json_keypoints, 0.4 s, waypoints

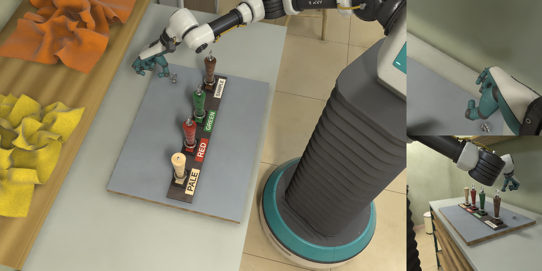R 472 -603 166, 21 19 -96, 65 -76 -1, 27, tips 16 18 107, 16 76 108, 6 44 74, -10 40 66, -22 39 59. Base. Camera 893 128 1162, -34 -38 -86, -75 66 0
{"arm": {"points": [446.5, -625.9, 281.1, 456.4, -584.9, 166.3, 486.9, -620.7, 165.8], "thumb": [16.1, 17.7, 106.7], "index": [16.1, 75.8, 108.0], "middle": [6.4, 43.6, 74.3], "ring": [-9.9, 40.2, 66.1], "little": [-21.7, 39.4, 59.2]}, "base": [0.0, 0.0, 0.000]}

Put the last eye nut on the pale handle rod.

{"arm": {"points": [402.5, -676.0, 236.0, 402.4, -631.5, 122.1, 442.6, -656.4, 122.1], "thumb": [16.0, 18.2, 106.7], "index": [15.9, 75.9, 108.0], "middle": [6.4, 43.6, 74.4], "ring": [-10.0, 40.2, 65.5], "little": [-21.4, 39.4, 59.2]}, "base": [-0.1, 0.1, 0.000]}
